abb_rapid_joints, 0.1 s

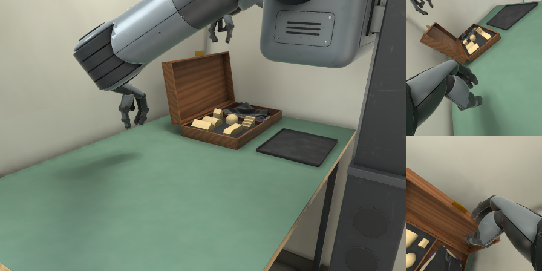R joints 9 58 14 101 57 -80 6, 556 -514 1111, -1 0 -100, 100 -2 -1, 40, tips 17 19 123, 26 75 125, 6 75 125, -13 40 67. L joints 45 33 -54 86 81 -62 -46, 551 8 901, -1 0 -100, 3 100 0, 30, tips 17 -24 123, 26 -70 125, 6 -70 125, -13 -40 67. Torso joints 761. Base. Camera -128 745 1224, 48 -81 -34, -85 -52 4
T_ROB_R: MoveAbsJ [9.0,58.5,13.9,101.2,57.0,-79.9,5.8], vmax, fine, tool0;
T_ROB_R: g_MoveTo 40.1;
T_ROB_R: Set_thumb [16.9,18.6,123.2];
T_ROB_R: Set_index [26.1,75.3,124.6];
T_ROB_R: Set_middle [5.6,75.1,124.7];
T_ROB_R: Set_ring [-13.1,39.9,66.7];
T_ROB_L: MoveAbsJ [45.0,32.9,-53.9,86.2,81.2,-61.8,-46.2], vmax, fine, tool0;
T_ROB_L: g_MoveTo 29.6;
T_ROB_L: Set_thumb [16.8,-23.6,123.4];
T_ROB_L: Set_index [25.6,-69.8,124.7];
T_ROB_L: Set_middle [5.6,-69.7,124.7];
T_ROB_L: Set_ring [-13.1,-40.2,66.7];
Set_torso [760.7];
Set_base [0.0,0.0,0.0];

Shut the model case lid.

T_ROB_R: MoveAbsJ [11.7,58.7,11.6,100.4,55.8,-79.8,7.4], vmax, fine, tool0;
T_ROB_R: g_MoveTo 40.4;
T_ROB_R: Set_thumb [17.0,18.4,123.2];
T_ROB_R: Set_index [25.9,75.4,124.6];
T_ROB_R: Set_middle [5.6,75.5,124.3];
T_ROB_R: Set_ring [-13.1,40.1,67.5];
T_ROB_L: MoveAbsJ [45.0,32.9,-53.9,86.2,81.1,-61.8,-46.1], vmax, fine, tool0;
T_ROB_L: g_MoveTo 29.5;
T_ROB_L: Set_thumb [16.8,-23.3,123.6];
T_ROB_L: Set_index [25.4,-70.0,124.7];
T_ROB_L: Set_ring [-13.2,-40.3,66.7];
